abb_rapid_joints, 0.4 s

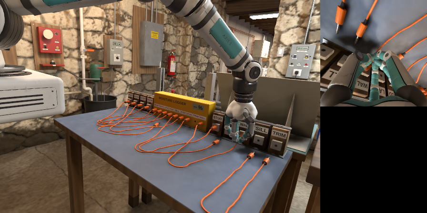R joints 26 62 65 5 46 -98, 703 -297 802, 14 0 -99, 35 93 5, 3, tips 0 -10 144, 12 -5 146, 7 4 143, -2 10 144, -9 -6 145. Torso joints 664. Base. Camera 5 -519 1074, 72 65 -24, 68 -74 6
MoveAbsJ [26.1,61.7,65.3,5.2,45.8,-98.4], vmax, fine, tool0;
g_MoveTo 2.7;
Set_thumb [0.0,-10.1,144.2];
Set_index [12.3,-5.0,146.0];
Set_middle [6.5,3.5,142.6];
Set_ring [-1.9,10.4,144.4];
Set_little [-9.1,-5.9,144.8];
Set_torso [663.9];
Set_base [0.0,0.0,0.0];

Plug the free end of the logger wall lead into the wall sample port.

MoveAbsJ [25.6,63.1,62.1,5.2,46.6,-97.9], vmax, fine, tool0;
g_MoveTo 0.0;
Set_thumb [0.0,-3.9,140.7];
Set_index [-1.4,0.9,137.1];
Set_middle [-1.1,-1.1,137.4];
Set_ring [1.0,-1.4,137.7];
Set_little [2.2,1.1,136.7];
Set_base [-0.1,0.0,0.0];
